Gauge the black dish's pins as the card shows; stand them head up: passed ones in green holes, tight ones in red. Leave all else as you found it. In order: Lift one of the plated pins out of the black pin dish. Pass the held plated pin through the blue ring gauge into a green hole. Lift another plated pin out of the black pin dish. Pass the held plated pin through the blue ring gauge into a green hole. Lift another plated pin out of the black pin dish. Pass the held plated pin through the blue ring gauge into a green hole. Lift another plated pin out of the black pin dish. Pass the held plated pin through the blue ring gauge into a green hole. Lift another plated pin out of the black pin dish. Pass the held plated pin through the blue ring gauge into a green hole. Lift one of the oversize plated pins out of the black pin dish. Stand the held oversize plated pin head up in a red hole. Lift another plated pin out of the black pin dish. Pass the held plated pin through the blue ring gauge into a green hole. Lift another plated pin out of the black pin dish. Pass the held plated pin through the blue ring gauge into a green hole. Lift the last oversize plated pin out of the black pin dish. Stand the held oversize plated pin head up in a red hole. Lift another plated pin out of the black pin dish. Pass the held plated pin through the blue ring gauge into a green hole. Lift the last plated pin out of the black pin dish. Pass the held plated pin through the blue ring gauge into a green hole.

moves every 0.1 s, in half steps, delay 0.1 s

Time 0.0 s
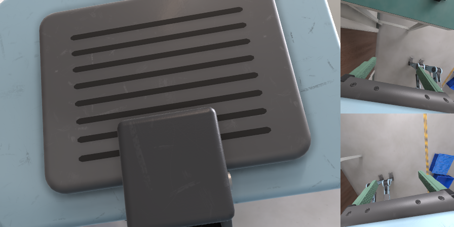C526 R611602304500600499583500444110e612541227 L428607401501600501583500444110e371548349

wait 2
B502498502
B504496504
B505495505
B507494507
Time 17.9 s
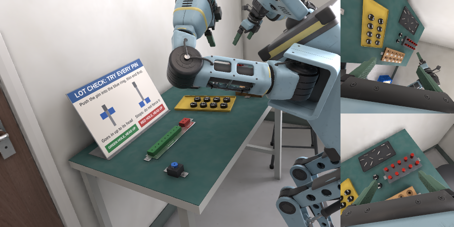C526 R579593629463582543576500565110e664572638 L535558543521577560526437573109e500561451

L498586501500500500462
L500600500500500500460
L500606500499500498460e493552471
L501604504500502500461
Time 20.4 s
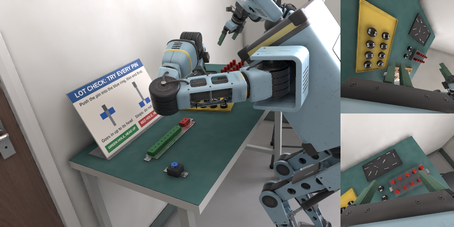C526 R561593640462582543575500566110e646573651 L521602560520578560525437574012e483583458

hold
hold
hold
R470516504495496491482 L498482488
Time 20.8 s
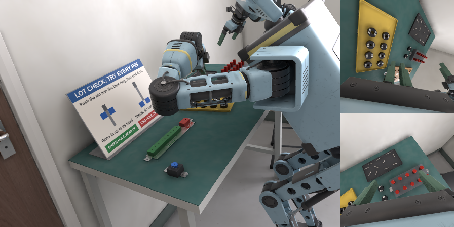C526 R561593640462582543575500566110e646573651 L521602560520578560525437574012e483583458

R439534507489490485460 L497468478
R415548511484484478460 L499484490
R405554512482482476460 L503508510
R401558513479482475462 L506522519
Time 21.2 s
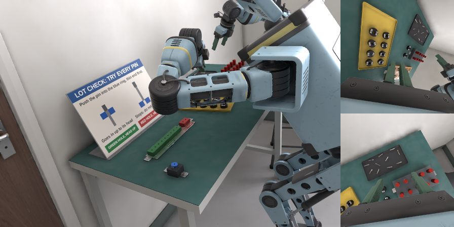C526 R547601642470590532569497572069e634573652 L521598557520578560525437574012e483582456

R401560513479480475460e401508486 L506522517
R405562512481480479467e403510479 L506514511
R413568509482484483480e408520475 L503504503
R445572505488490489500e439528482
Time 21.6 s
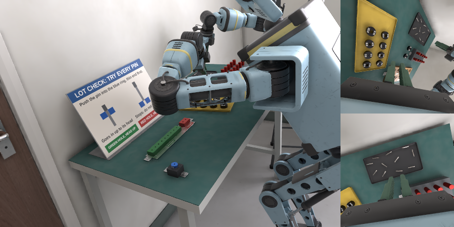C526 R526614645483598514558499582013e613576649 L522602561520578560525437574012e483583460

R476568504e479528494
R494540502500498500500
hold
R500498500
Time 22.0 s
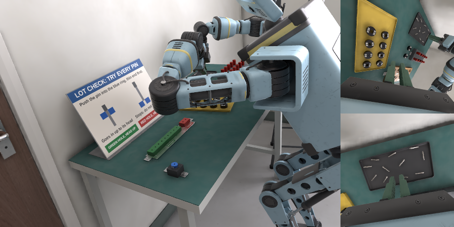C526 R521626645486599510555500584013e605581647 L522602560520578560525437574012e483583459

hold
hold
hold
R506498506501474496500
R514496512503444491500
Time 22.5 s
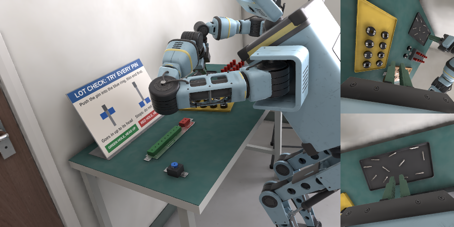C526 R521626645486599510553499585013e605581647 L522602560520578560525437574012e483583459

R523496518504422486500
R526496521505410484500
R526494521503404484500e511490503
R526494521501402485500e511490503
